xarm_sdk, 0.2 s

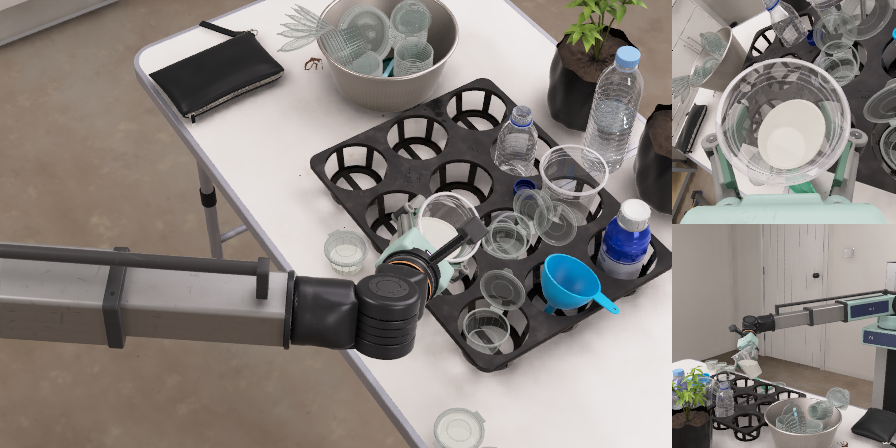R 846 -304 128, 72 55 -42, 29 -79 -54, 72. Camera 303 -958 1173, 33 54 -77, 85 -53 -1
arm.set_servo_cartesian([845.7, -304.2, 127.9, -128.2, -47.0, -23.0])
arm.set_gripper_position(641)

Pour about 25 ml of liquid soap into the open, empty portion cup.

arm.set_servo_cartesian([842.2, -329.7, 126.4, -120.5, -41.1, -28.5])
arm.set_gripper_position(611)
